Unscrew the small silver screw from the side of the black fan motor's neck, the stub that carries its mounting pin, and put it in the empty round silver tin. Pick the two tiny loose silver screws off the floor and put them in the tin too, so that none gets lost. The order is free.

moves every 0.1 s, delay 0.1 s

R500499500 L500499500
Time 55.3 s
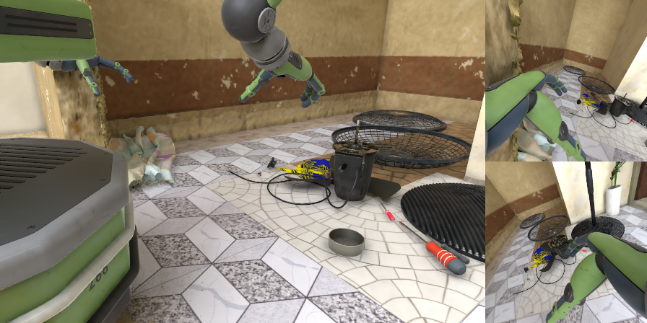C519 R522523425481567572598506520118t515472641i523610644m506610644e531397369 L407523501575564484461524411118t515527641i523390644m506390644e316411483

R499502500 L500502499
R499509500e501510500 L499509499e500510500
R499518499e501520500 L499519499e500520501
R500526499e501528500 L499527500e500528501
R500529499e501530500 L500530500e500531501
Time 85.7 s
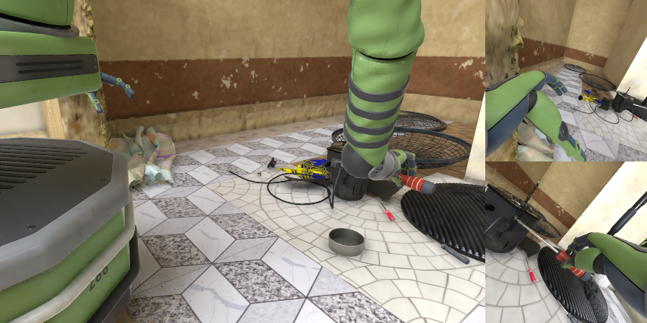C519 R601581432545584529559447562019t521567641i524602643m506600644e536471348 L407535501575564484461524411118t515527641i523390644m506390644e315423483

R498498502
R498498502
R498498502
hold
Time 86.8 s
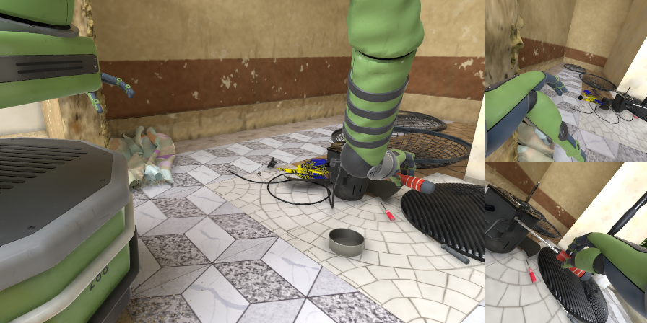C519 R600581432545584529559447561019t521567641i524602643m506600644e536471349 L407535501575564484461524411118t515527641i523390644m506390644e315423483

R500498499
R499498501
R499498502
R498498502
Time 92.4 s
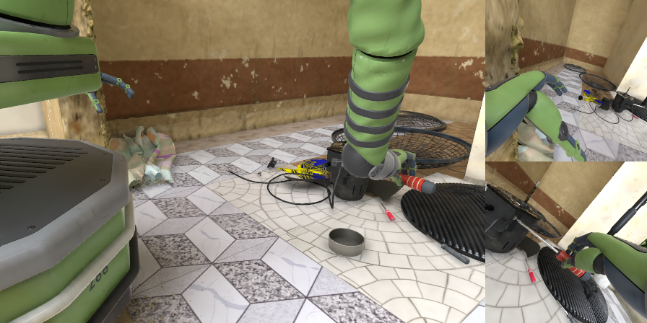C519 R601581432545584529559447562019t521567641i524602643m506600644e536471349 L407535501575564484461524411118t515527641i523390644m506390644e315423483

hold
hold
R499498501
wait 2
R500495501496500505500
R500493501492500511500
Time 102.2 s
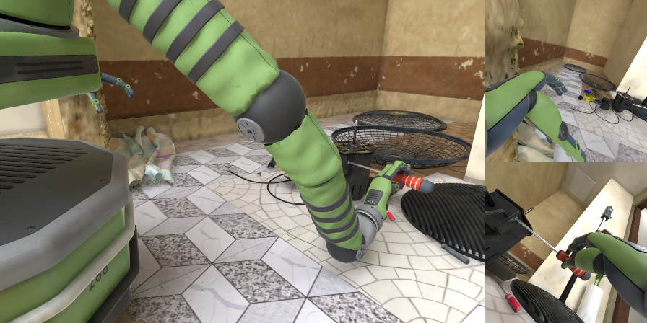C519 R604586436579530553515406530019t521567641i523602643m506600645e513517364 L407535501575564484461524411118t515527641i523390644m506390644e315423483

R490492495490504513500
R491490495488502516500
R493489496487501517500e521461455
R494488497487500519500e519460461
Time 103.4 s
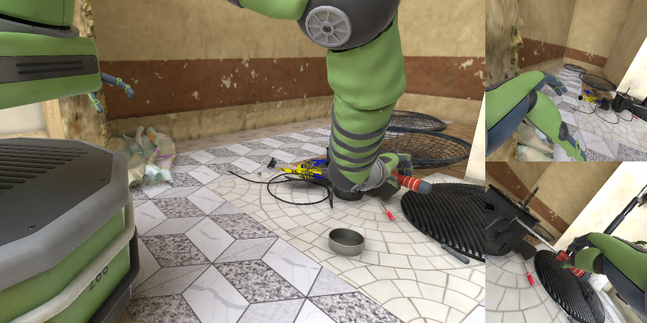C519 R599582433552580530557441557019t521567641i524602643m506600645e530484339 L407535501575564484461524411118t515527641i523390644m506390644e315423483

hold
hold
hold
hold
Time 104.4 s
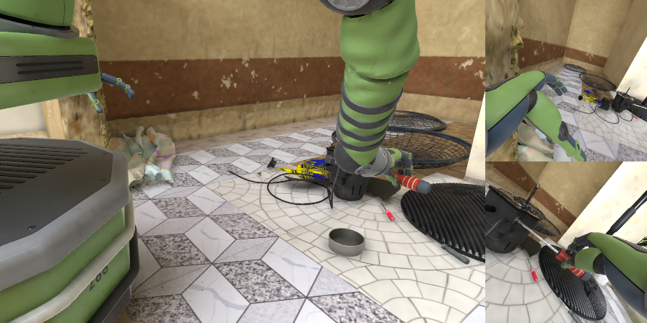C519 R598581433545585526561449560019t521567641i524602643m506600645e533477340 L407535501575564484461524411118t515527641i523390644m506390644e315423483

R503515502521501469500
R503516503523500466500
R502514504522499468500
R500512505519499471500
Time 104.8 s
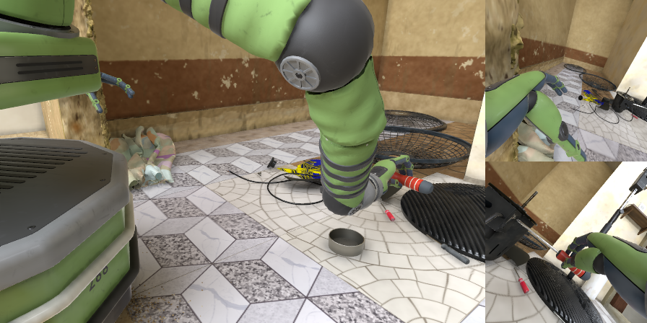C519 R601584433566565539545425548019t521567641i524602643m506600645e525497341 L407535501575564484461524411118t515527641i523390644m506390644e315423483

R501510504517499475500
R500507504512499481500
R499503503508499488500
hold
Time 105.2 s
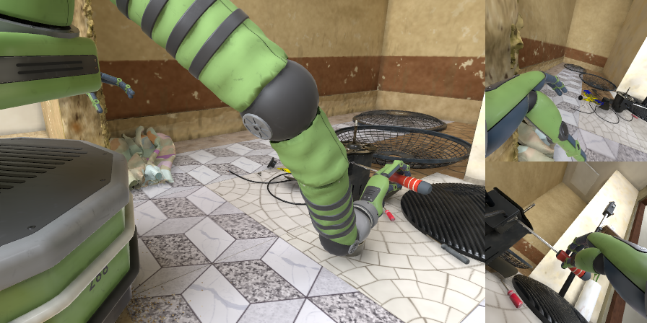C519 R602586435580534549520407532019t521567641i523602643m506600645e516514356 L407535501575564484461524411118t515527641i523390644m506390644e315423483

R499499502
hold
L500499500
hold
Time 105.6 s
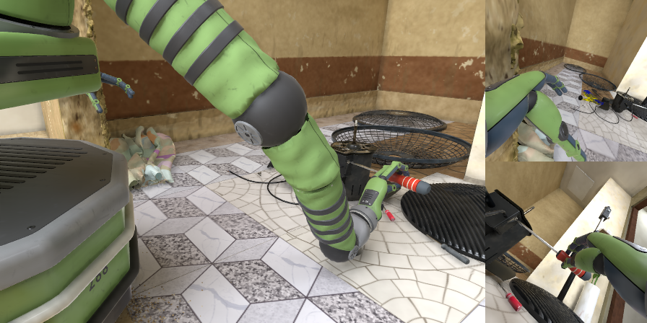C519 R602586435581530551516406529019t521567641i523602643m506600645e513518361 L407535501575564484461524411118t515527641i523390644m506390644e315423483

hold
R498498499499502500500
R497497497499503501500
R497495495495503506500
R497492495491502512500e516474456
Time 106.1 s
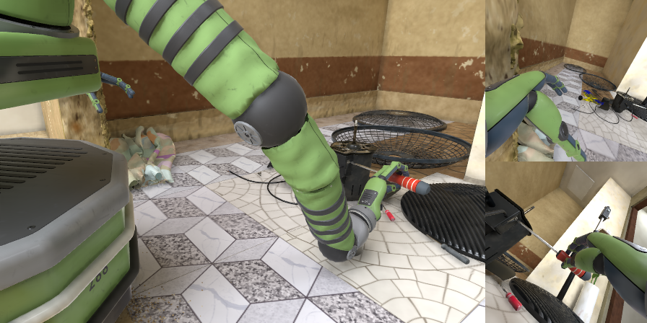C519 R602586435582530549517406530019t521567641i523602643m506600645e513517360 L408535501575564484461524411118t515527641i523390644m506390644e315423483

R497490494488500518500
R495488495487499521500
R494487497486499522500
R494487498486499522500
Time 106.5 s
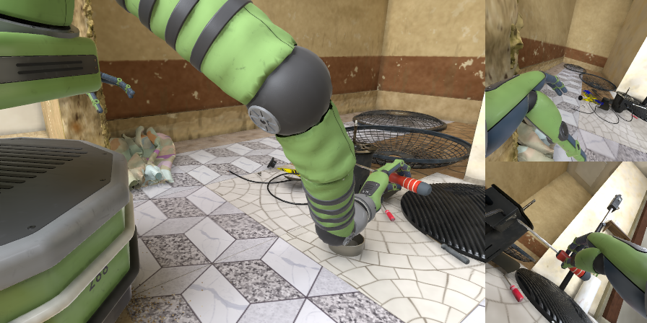C519 R601585433577547544531413538019t521567641i523602643m506600645e518509347 L408535501575564484461524411118t515527641i523390644m506390644e315423483

R495487498486499522500
R496486498486499522500
R497486498486499522500
R497486500487499521500
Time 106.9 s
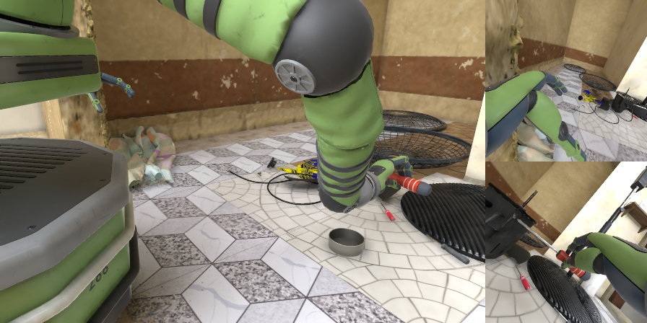C519 R599583432563569535550429550019t521567641i523602643m506600645e524495337 L408535501575564484461524411118t515527641i523390644m506390644e315423483

R497490501490499516500e515464500
R497493502e509479502
R498496502498500504500
R499497501
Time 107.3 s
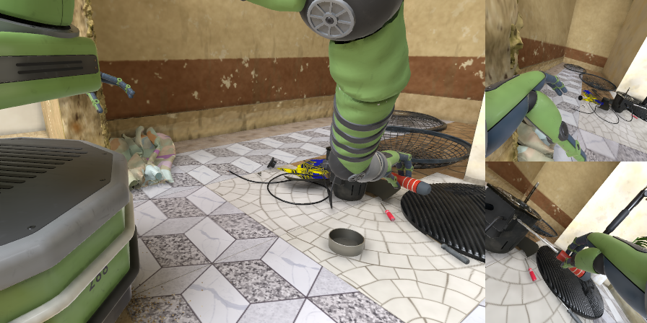C519 R597581431549583527561445557019t521567641i523602643m506600645e530483336 L408535501575564484461524411118t515527641i523390644m506390644e315423483

hold
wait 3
R499498501
hold
R499498502
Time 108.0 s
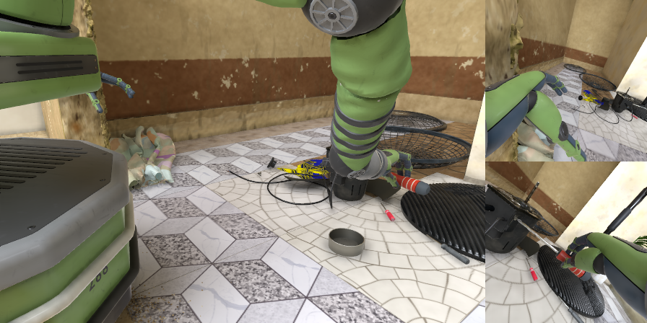C519 R597581432547584526562447558019t521567641i523602643m506600645e530483336 L408535501575564484461524411118t515527641i523390644m506390644e315423483

R499498502
hold
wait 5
R500499499
R500499497
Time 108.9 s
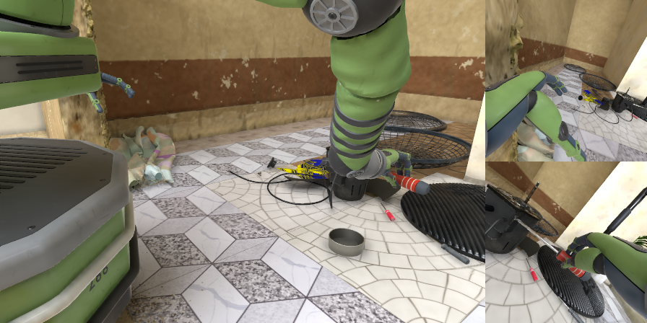C519 R597581432547584526562447558019t521567641i523602643m506600645e530483337 L408535501575564484461524411118t515527641i523390644m506390644e315423483

hold
R500499497
R500499499
R500499500
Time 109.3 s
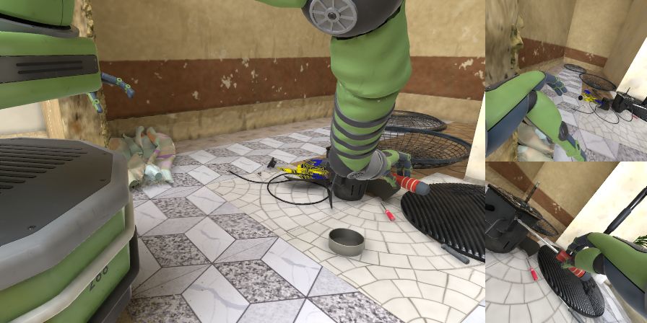C519 R597581432547584526562447558019t521567641i523602643m506600645e530483336 L407535501575564484461524411118t515527641i523390644m506390644e315423483

R499498502
R499498502
R499498502
R499498501
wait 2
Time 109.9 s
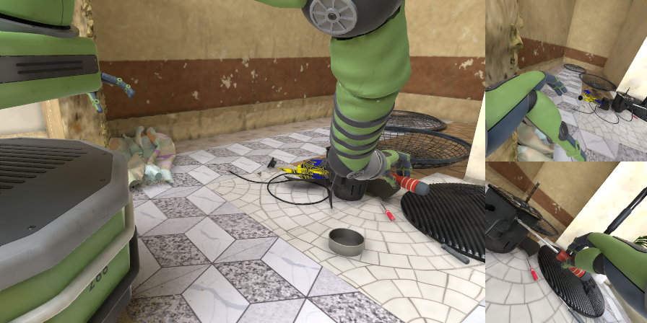C519 R597581432547584526562447558019t521567641i523602643m506600645e530483337 L408535501575564484461524411118t515527641i523390644m506390644e315423483

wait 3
R500498499
R501498497
hold
hold
R500499499
R499499501
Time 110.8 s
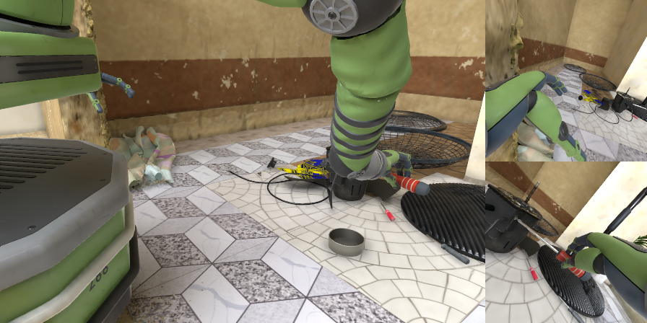C519 R597581432547584526562447558019t521567641i523602643m506600645e530483336 L408535501575564484461524411118t515527641i523390644m506390644e315423483

hold
R499498502
R499498502
hold
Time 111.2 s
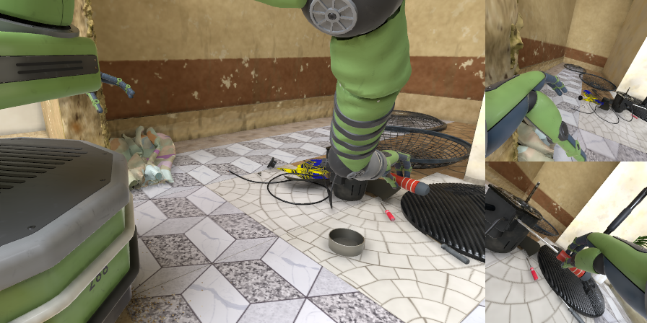C519 R597581432547584526562447558019t521567641i523602643m506600645e530483336 L408535501575564484461524411118t515527641i523390644m506390644e315423483

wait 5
R500498499
R501498497
hold
hold
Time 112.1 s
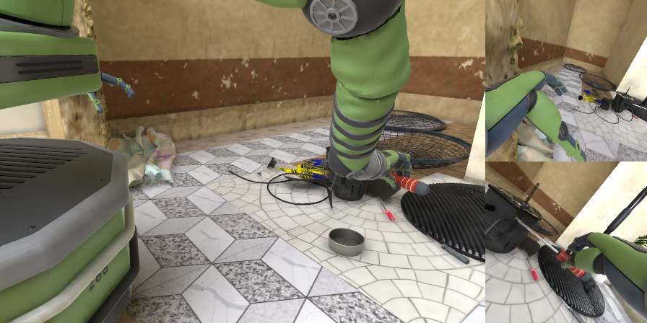C519 R597581432547584526562447558019t521567641i523602643m506600645e530483336 L408535501575564484461524411118t515527641i523390644m506390644e315423483

R501498499
R500498501
R499498502
R498498502
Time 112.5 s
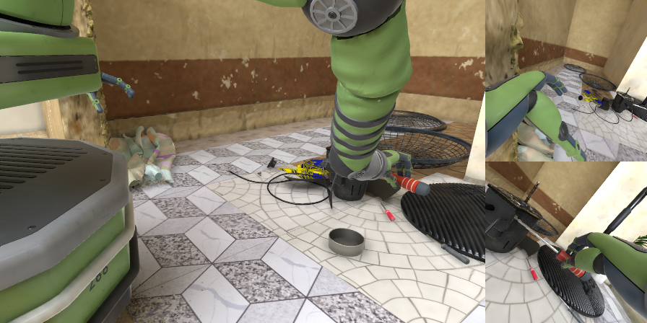C519 R597581432547584526562447558019t521567641i523602643m506600645e530483336 L408535501575564484461524411118t515527641i523390644m506390644e315423483

hold
R499498501
hold
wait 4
R499495500496500506500
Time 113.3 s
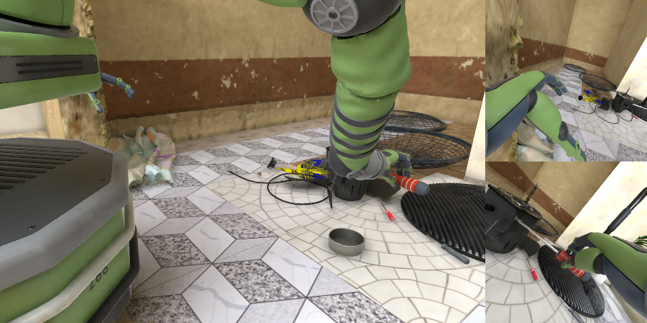C519 R597581432547584526562447558019t521567641i523602643m506600645e530482337 L408535501575564484461524411118t515527641i523390644m506390644e315423483

R498493500492500512500
R498492500492500512500
R498495500496499507500
R499501500504499494500
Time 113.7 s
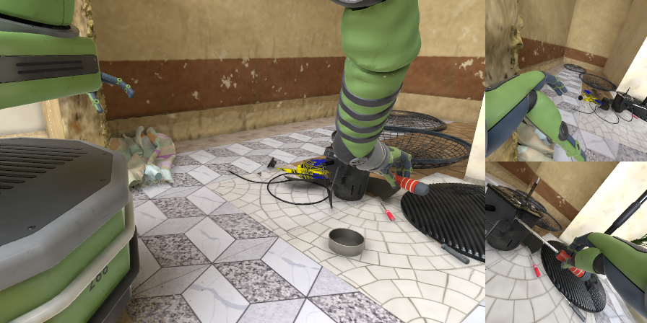C519 R596581432540589522566455560019t521567641i523602643m506600645e533476339 L408535501575564484461524411118t515527641i523390644m506390644e315423483

R500508500511500482500e479549485
R499511500514500477500e477557490
R499508500512500481500e482542496
R499502500506499491500e493517500
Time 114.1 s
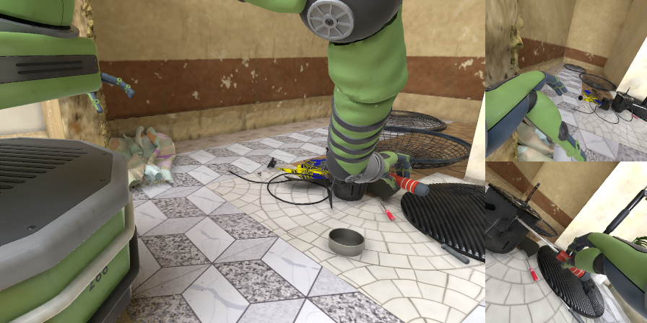C519 R597582432552581529559442556019t521567641i523602643m506600645e529484337 L408535501575564484461524411118t515527641i523390644m506390644e315423483

R499496500498499503500
R499492500493500510500
R499492501493500510500
hold
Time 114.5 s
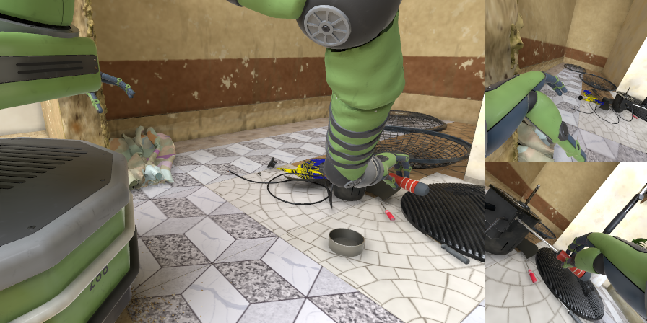C519 R597582432551581528560443556019t521567641i523602643m506600645e529485337 L408535501575564484461524411118t515527641i523390644m506390644e315423483

hold
hold
hold
hold
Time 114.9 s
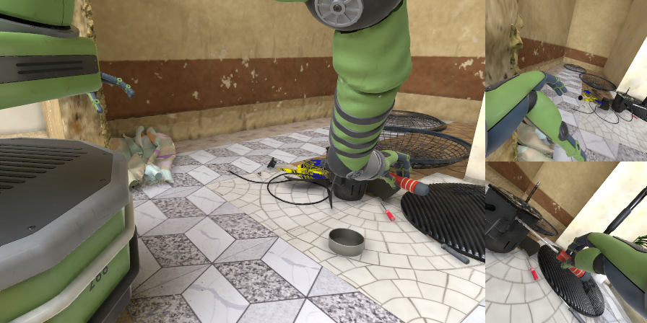C519 R596582432547584526562447558019t521567641i523602643m506600645e531481338 L408535501575564484461524411118t515527641i523390644m506390644e315423483

hold
R501498499
R502497497
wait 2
R501498499
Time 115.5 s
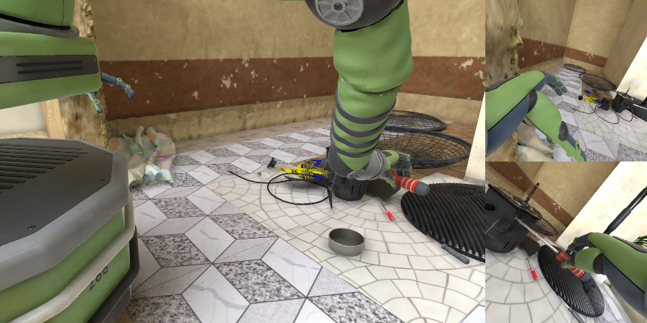C519 R597581432547584526562447558019t521567641i523602643m506600645e531481338 L407535501575564484461524411118t515527641i523390644m506390644e315423483

R500499501
R499499502
R498499502
hold
R499498501
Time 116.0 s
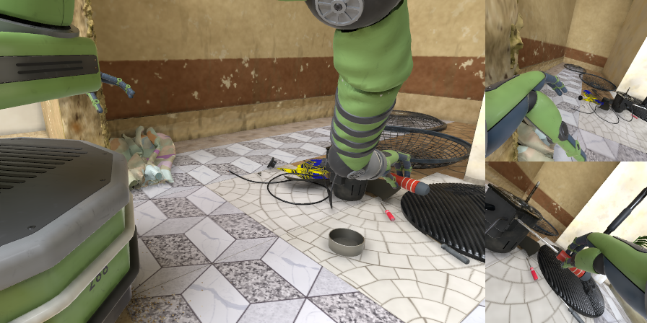C519 R597581432547584526562447558019t521567641i523602643m506600645e531481338 L408535501575564484461524411118t515527641i523390644m506390644e315423483

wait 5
R500498499
R501497497
hold
hold
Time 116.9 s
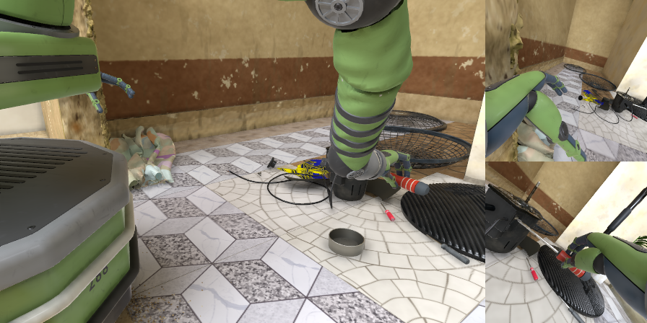C519 R597581432547584526562447558019t521567641i523602643m506600645e531481338 L408535501575564484461524411118t515527641i523390644m506390644e315423483

R500498499
R499498500
R498498501
R498498502
hold
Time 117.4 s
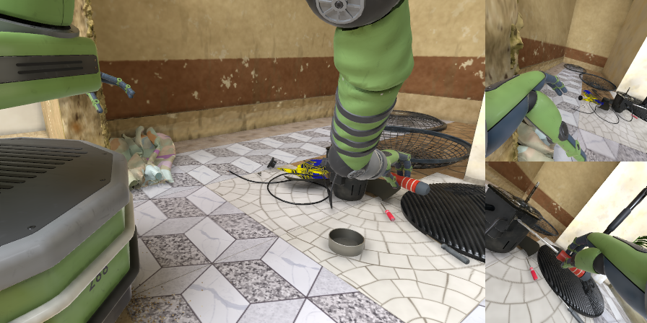C519 R597581432547584526562447558019t521567641i523602643m506600645e531480338 L408535501575564484461524411118t515527641i523390644m506390644e315423483

hold
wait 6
R501499499
R502499498
hold
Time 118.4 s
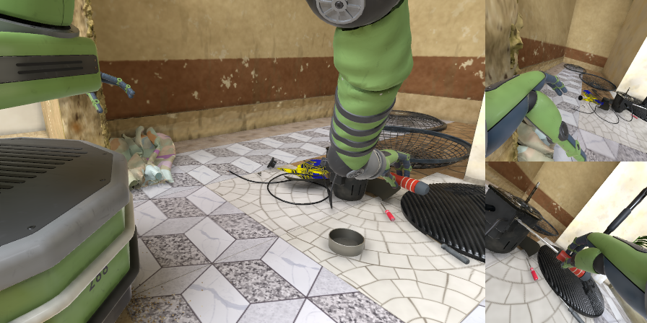C519 R596581432547584526562447558019t521567641i523602643m506600645e531480338 L408535501575564484461524411118t515527641i523390644m506390644e315423483

hold
hold
R499499500
R499499501
R498498502
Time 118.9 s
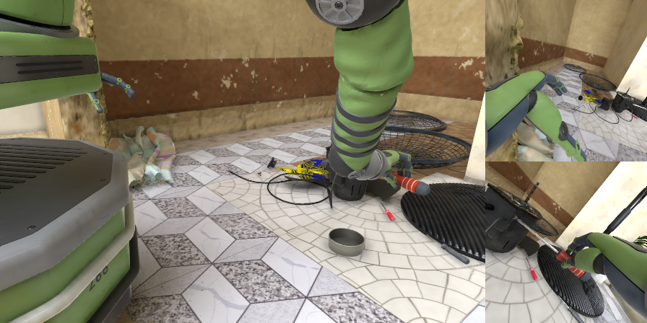C519 R597581431547584526562447558019t521567641i523602643m506600645e531481338 L408535501575564484461524411118t515527641i523390644m506390644e315423483

hold
R499498502
hold
hold
hold
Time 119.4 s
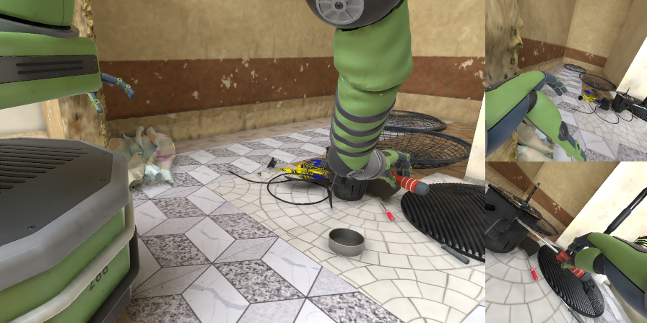C519 R597581432547584526562447558019t521567641i523602643m506600645e531481338 L408535501575564484461524411118t515527641i523390644m506390644e315423483

R499498500
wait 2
R500497499499500501500e500499498
R501497497499500502500
R502496497499500503500
R502497497499499502500
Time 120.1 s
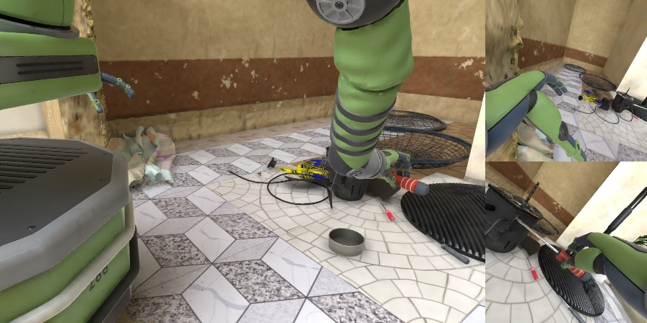C519 R596581432547585526563448558019t521567641i523602643m506600645e531480338 L408535501575564484461524411118t515527641i523390644m506390644e315423483

R501498499
R499499500500500499500
R499499501501500498500
R498500502502500497500
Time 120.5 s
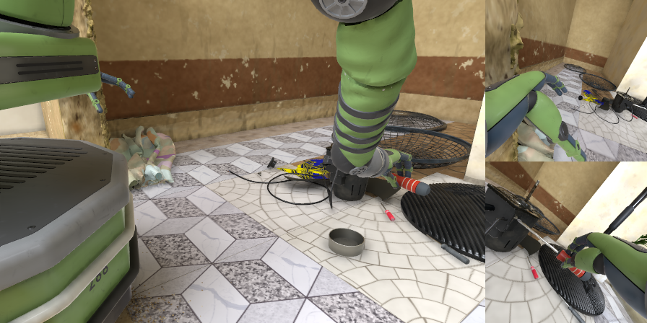C519 R597581431545586525563449559019t521567641i523602643m506600645e531479338 L408535501575564484461524411118t515527641i523390644m506390644e315423483

R499500502502500497500
R499500502502500497500
R499499501
R499498501501500498500
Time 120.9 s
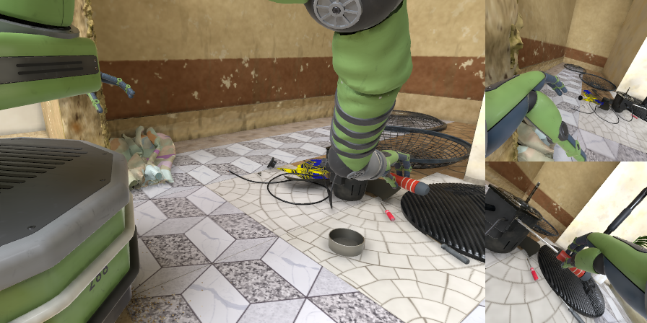C519 R597581432547584526562447558019t521567641i523602643m506600645e531482337 L408535501575564484461524411118t515527641i523390644m506390644e315423483

hold
hold
hold
R500497499499500502500
R501496497498500504500
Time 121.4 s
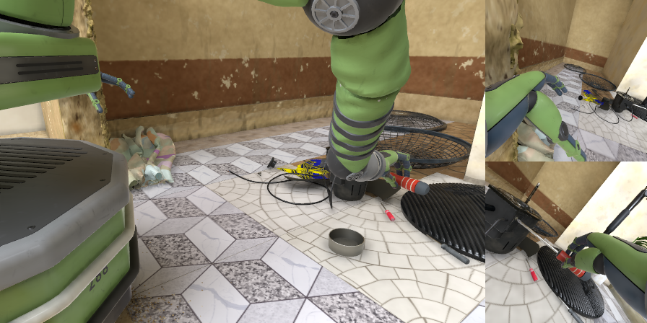C519 R597581432549583527561446557019t521567641i523602643m506600645e530482337 L408535501575564484461524411118t515527641i523390644m506390644e315423483

R502496497497500504500
hold
R501498499
R499499500501500499500
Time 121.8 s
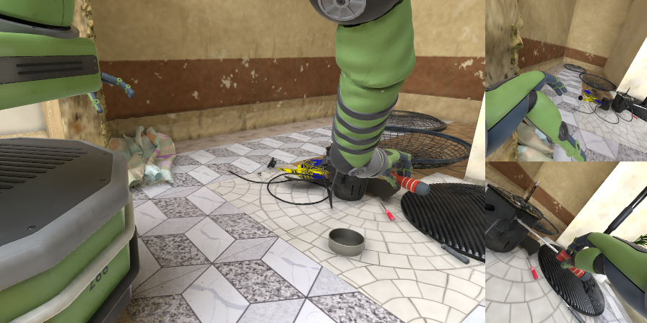C519 R597581431546585525563449558019t521567641i523602643m506600645e531479338 L408535501575564484461524411118t515527641i523390644m506390644e315423483

R499499501
R499499502502500497500
R499499502502500497500
R499500502502500497500
